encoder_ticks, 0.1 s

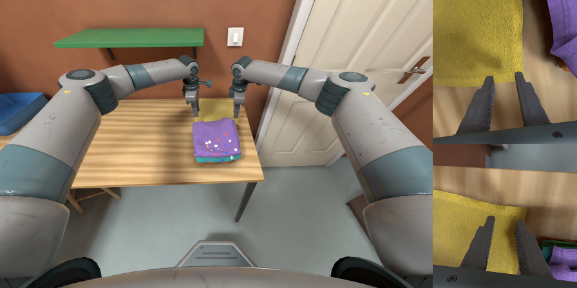R joints 90 18 -94 69 82 -80 -35, 781 -108 67, 19 -2 -98, -98 5 -19, 31. L joints 91 17 -97 65 86 -77 -45, 794 108 66, 18 -1 -98, -98 6 -18, 31. Torso joints 633. Base. Head 0 49. Camera 136 0 555, 65 0 -76, 0 -100 0
3076,2255,973,2832,2986,1140,1650,31,3088,2244,945,2785,3030,1174,1536,31,633,0,0,2048,2047,2603

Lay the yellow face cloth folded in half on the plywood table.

3070,2250,975,2817,2991,1137,1641,31,3083,2236,945,2769,3034,1168,1526,31,633,0,0,2048,2046,2603
